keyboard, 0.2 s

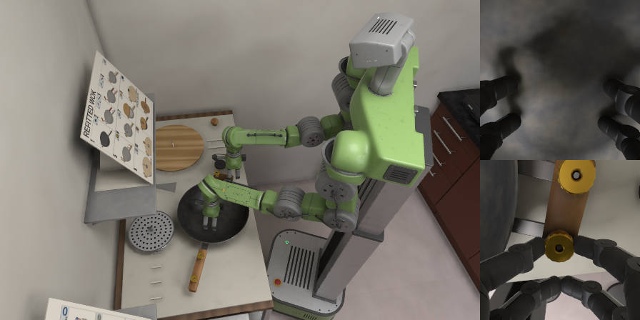R -1 1224 901, -1 100 0, -5 0 100, 18, tips 18 -17 147, 18 17 147, -18 7 143, -18 -5 143. L -85 1297 714, 0 100 0, 17 0 99, 70, tips 18 43 147, 18 -43 147, -18 -43 147, -18 43 147. Base. Camera 1327, 2 78 63, 100 -2 0

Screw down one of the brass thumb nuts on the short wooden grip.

R> s3 e6 z2 thumb 0 -5 1 index 0 7 2 middle 0 3 1 ring 0 -3 1
